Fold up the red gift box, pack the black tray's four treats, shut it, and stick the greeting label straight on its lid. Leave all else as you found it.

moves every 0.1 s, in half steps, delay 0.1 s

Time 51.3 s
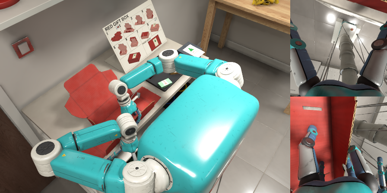C550 R482747415533591474510470405071t500428623i507500622m500512624r426500623e524693468 L479742370502600493464507593126t500605599i604500600m500396600r396500600e417680336

hold
L502496499t500499501i496500504m500504504r504500504
L502480490497498500500t500490507i488500510m500512510r512500510e497482500
L500464482496492498500t500488509e496470493
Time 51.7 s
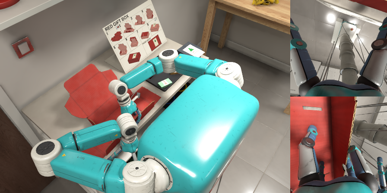C550 R482747415533591474510470405071t500428623i507500622m500512624r426500623e524693468 L479741370502600493463507593126t500601603i601500603m500399603r399500603e417680336

L482462476496484501500t500488508i491500506m500509506r509500506
L462470474497478503500t500491507i491500506m500510506r510500506e486496444
L458482481501478504500t500496503i495500503m500505503r505500503e493570430
L460492487501482504500t500496503i495500504m500505504r505500504e505614435
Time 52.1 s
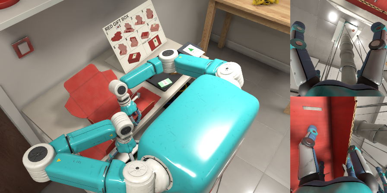C550 R482747415533591474510470405071t500428623i507500622m500512624r426500623e524693468 L474734365502600491452509587126t500587613i589500613m500412613r412500613e414676329

L461496488501482504500t500497502i495500503m500505503r505500503e513594447
L458496488500480506500t500500501i499500500m500500501r500500501e508552451
L447494484501476507500t500496502i492500504m500507504r507500504e495494441
L435494479502472509500t500499500i501500500m500500501r500500501e489454428
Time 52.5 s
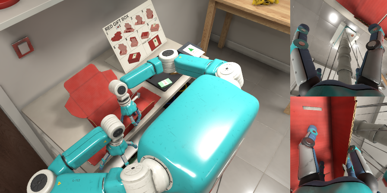C550 R482747415533591474510470405071t500428623i507500622m500512624r426500623e524693468 L465734361500600492439507579126t500585615i584500616m500415616r415500616e416694316

L431492477502468509500i501500500m500500499r500500499e493450427
L435498479502468509500m500498499r498500499
L451518479501470507500t500501500m500499499r499500499
L466536479500470506500
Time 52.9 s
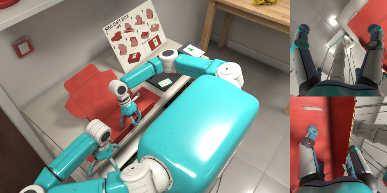C550 R482747415533591474510470405071t500428623i507500622m500512624r426500623e524693468 L450733356495600493422501562126t500584616i584500616m500416616r416500616e414685300

L483550483498474504500
L492556491497480503500
L497548505498486501500
L493532514500490500500
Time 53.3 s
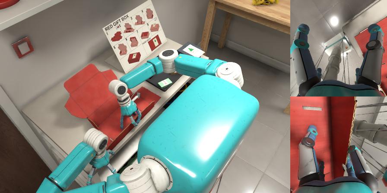C550 R482747415533591474510470405071t500428623i507500622m500512624r426500623e524693468 L447743353494599491412500548126t500584616i584500616m500416616r416500616e417690294

L488514513
L479502512500500500500
L464496525500504500500
L456494540500506500500
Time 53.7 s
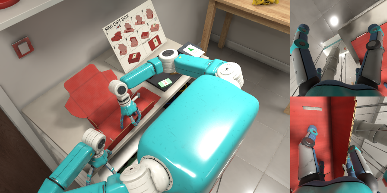C550 R482747415533591474510470405071t500428623i507500622m500512624r426500623e524693468 L443748356495599490411500545126t500584616i584500616m500416616r416500616e417693295

L460494549498508501500
L471494553498508501500
L484494558498508501500
L497496558498508501500
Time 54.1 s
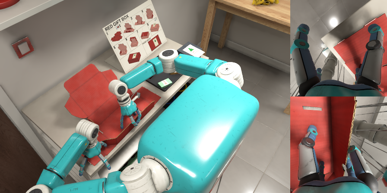C550 R482747415533591474510470405071t500428623i507500622m500512624r426500623e524693468 L435747367494599489413500550126t500584616i584500616m500416616r416500616e416692303

L509496558501510502500r499500499
L518496553501510502500r498500499
L525498545498512501500
L533498535498514501500
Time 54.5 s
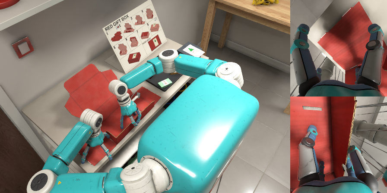C550 R482747415533591474510470405071t500428623i507500622m500512624r426500623e524693468 L438746379492599489417500556126t500585616i584500616m500416616r417500616e416694316

L538498526500512500500r497500499e505498540
L538500517500512500500e502488533
L536500509500512500500e500482528
L533500501500510500500e501490520
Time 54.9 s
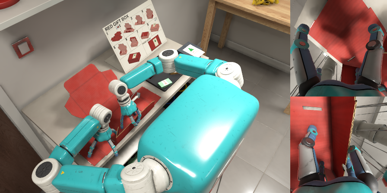C550 R482747415533591474510470405071t500428623i507500622m500512624r426500623e524693468 L446747384491599490423499564126t500585616i584500616m500416616r415500616e417694325

L527500495r499500499
L518496493500502500500
L499484496497502500500r499500498
Ri508500502r502500500 L485474497497502500500
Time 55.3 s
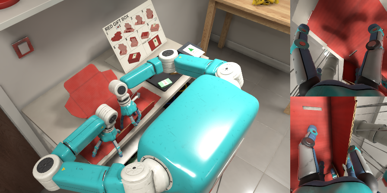C550 R482747415533591474510470405071t500428623i507500622m500512624r426500623e524693468 L450747384490599490425499566126t500585616i584500616m500416616r415500616e417693328

Ri511500502r499500498 L476470499498500501500
Rr498500498 L470466499498498501500e490456495
Ri509500501r501500499 L465456493498496501500e486442483
Ri504500501r502500501 L464450489498494501500r500500501
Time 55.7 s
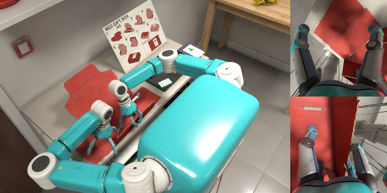C550 R482747414534591475510470405072t500427623i516500624m500512624r426500622e524693468 L446741383489599488425500566126t500585616i584500616m500416616r415500615e415687327

Ri497500500r503500503 L470456489498492501500r501500501
Ri491500498r502500502 L474466494502494499500
Ri492500498m500498499r504500503 L474478501512496490500
Rm500499499 L473488505523498481500
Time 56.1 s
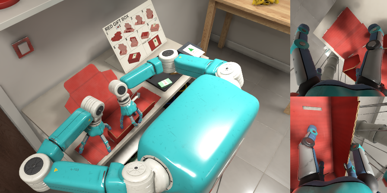C550 R483747415534591474510470405071t500428623i517500624m500512624r426500623e524693468 L439731381489599488422499562126t500585616i584500616m500416616r415500615e414679322

Rr506500502 L471490509527500477500
Rr507500502 L471490509527500477500
L472490510527500477500
L474490509527500477500
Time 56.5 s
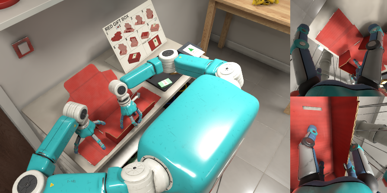C550 R482747415534591474510470405070t500428623i515500624m500511623r426500623e524693468 L432729383508599509421500562126t500585616i584500616m500416616r415500615e413679310

L477494509526502475500
L482500513525502474500
L487504516522504473500
L490506516521504472500
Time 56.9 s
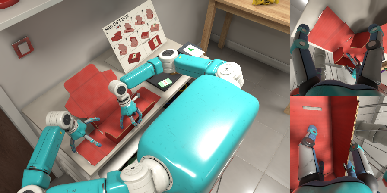C550 R482747415534591475510470405070t500427623i515500624m500511623r426500623e524693468 L428728386527592528423503563126t500585616i584500616m500416616r415500615e414683300

L493510516519506470500
L496514517518506469500
Rr502500501 L498514520518506469500
Rr503500501 L499512517515506474500
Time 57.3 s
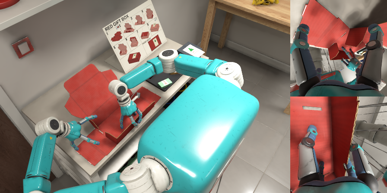C550 R482747415534591475510470405070t500427623i515500624m500511623r426500623e524693468 L427731390548579539427511568126t500585616i584500616m500416616r415500615e416690298

Rr504500502 L499506508508504485500
Rr505500502
Rr507500503
Rr508500503
hold
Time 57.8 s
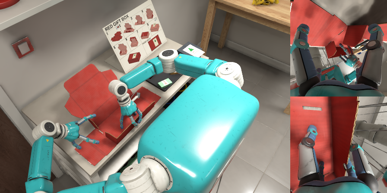C550 R483747415534591474510470405070t500428623i515500624m500511623r426500623e524693468 L428732392556571542430514570126t500585616i584500616m500416616r415500615e417695300

hold
L498500501
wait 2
Lt500504498i498500502m500498500r501500502
Lt500499501i486500507m500489493
Li482500508m500489492
Li484500506m500490492
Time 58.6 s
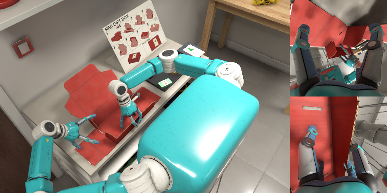C550 R482747415534591474510470405070t500427623i515500624m500511623r426500623e524693468 L428732392556572542430514570126t500586615i581500618m500412614r415500616e417695300

Lt500499501i488500503
Li491500501
Li492500501
Li492500500
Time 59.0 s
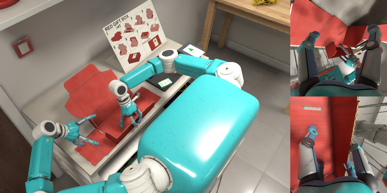C550 R482747415534591474510470405070t500427623i515500624m500511623r426500623e524693468 L428732392556572542430514570126t500584617i563500624m500403607r416500617e417695300

Li493500500
Li493500499
Li494500499
Li495500499
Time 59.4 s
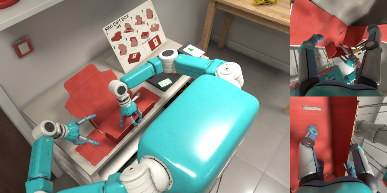C550 R482747415534591474510470405070t500427623i515500624m500511623r426500623e524693468 L428732392556572542430514570126t500584617i553500624m500402607r416500617e417695300

L500502503500500497500
L503518513500498487500
L506536526501496476500
L509542532501496470500
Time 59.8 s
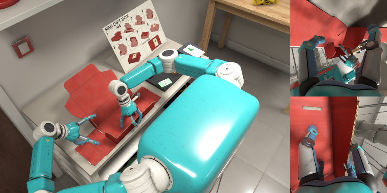C550 R482747415534591474510470405070t500427623i515500624m500511623r426500623e524693468 L428735394560568542431518570126t500584617i550500623m500402607r416500617e417697301

L510538533501496473500
L516524534501498483500
L522508532
L523500530
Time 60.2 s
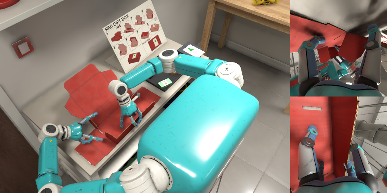C550 R482747415534591474510470405070t500427623i515500624m500511623r426500623e524693468 L431742401570556544433529569126t500584617i550500623m500402607r416500617e420706310

L523498527
L522498513504500507500
L516498497507500515500
L514498488510500518500
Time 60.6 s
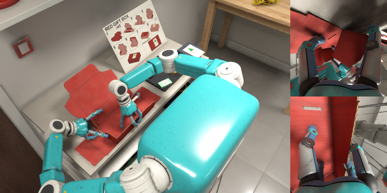C550 R482747415534591474510470405070t500428623i515500624m500511623r426500623e524693468 L436742406569557545433527569126t500584617i550500623m500402607r416500617e420707313

L515498487511500517500
L518498484510502518500
L521498485506502519500
L521500485503500519500
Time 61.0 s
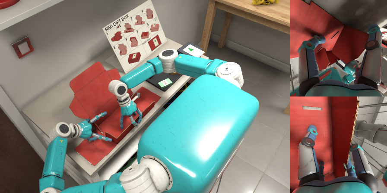C550 R482747415534591474510470405070t500427623i515500624m500511623r426500623e524693468 L439742403560563549430512571126t500585617i550500623m500402607r416500617e420706306

L521500485503500516500
L521500485500502513500
L520498486498500510500t500498501
L517494496498492504500
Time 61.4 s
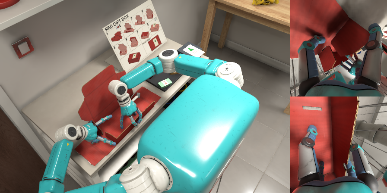C550 R482747415534591474510470405070t500427623i515500624m500511623r426500623e524693468 L444742399551570550430501571126t500586616i550500623m500402607r416500617e420703301

L515488508503486500500
L513492515504486499500
L512496521506488498500
L511502517504494499500
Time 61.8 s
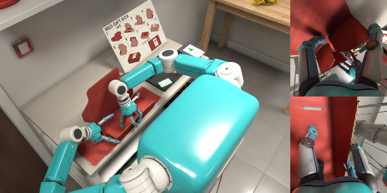C550 R482747415534591474509470405070t500427623i515500624m500511623r426500623e524693468 L446742401546569555423501563126t500586616i550500623m500402607r416500617e420703299

L508508509
L505512503
L504516502
hold
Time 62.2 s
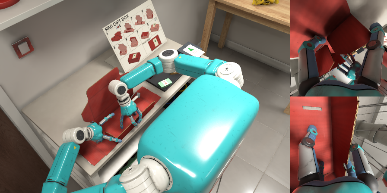C550 R482747415534591474509470405070t500427623i515500624m500511623r426500623e525693468 L446743402544568558421499561126t500587615i548500623m500402607r416500617e420704299

Li505500501
Li509500501
Li510500501
L504508505t500502499i512500500m500504503
Lt500497502i515500499m500514511
Li517500498m500513510
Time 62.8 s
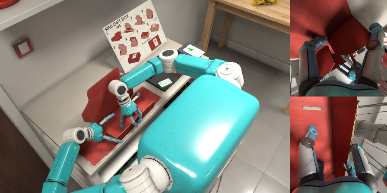C550 R482747415533591474509470405070t500427623i514500624m500511623r426500623e524693468 L446744402544569557421499562126t500587615i546500623m500403607r416500617e420704299

Lt500496503i518500498m500514510
Ri497500499r502500500 Lm500516510
Ri496500499r503500501 Li518500498m500518510
Rr504500501 Lm500518510
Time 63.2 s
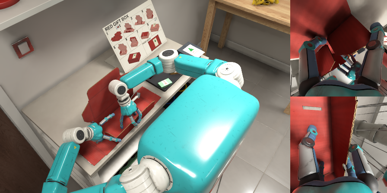C550 R482747415534591474509470405070t500427623i512500623m500511623r426500623e524693468 L447744402545569557422499562126t500588614i547500623m500410613r416500617e420705299

Rr505500503 Lm500518509
Rr507500503
Rr508500504
Rr502500501
